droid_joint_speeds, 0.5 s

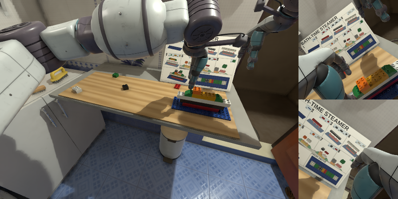R joints 150 53 -99 95 77 -75 50, 852 -298 212, 0 0 -100, 99 -10 0, 85, tips 21 -14 152, 22 130 152, 9 55 93. L joints 134 27 -82 111 63 -87 72, 730 -77 152, 5 1 -100, -98 18 -4, 57, tips 21 -19 153, 33 -97 154, 9 -97 155. Torso joints 277. Base. Head 11 38. Camera 263 16 389, 77 16 -61, 20 -98 0

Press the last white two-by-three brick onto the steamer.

[0.01, 0.00, 0.01, 0.00, 0.01, -0.01, -0.01, 0.28, 0.000, 0.000, 0.000, 0.000, 0.000, 0.000, 0.000, 0.000, 0.000, -0.03, 0.55, 0.05, 0.22, 0.12, 0.19, -0.37, 0.51, 0.000, -0.003, 0.001, 0.000, 0.000, 0.000, 0.000, 0.000, 0.000, -0.007, 0.000, 0.000, 0.000, 0.00, 0.00]
